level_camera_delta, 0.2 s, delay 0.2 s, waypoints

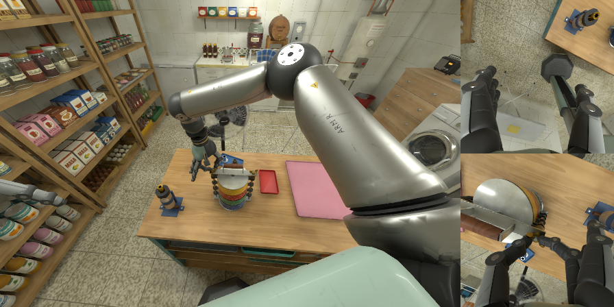R -79 506 417, 17 99 -2, -93 16 -34, 9, tips 0 -18 145, 23 86 142, 0 9 143, -23 86 142. L -448 309 141, 0 100 0, 96 0 28, 126, tips 0 76 145, 23 -74 147, 0 -74 147, -23 -74 147. Base. Head -16 45. Camera 755, 0 71 71, 100 0 0

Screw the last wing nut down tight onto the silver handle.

R502504500502509499491t500512495i500500500m500491498r500502498 L501500501500500500500 B500500500 E500500
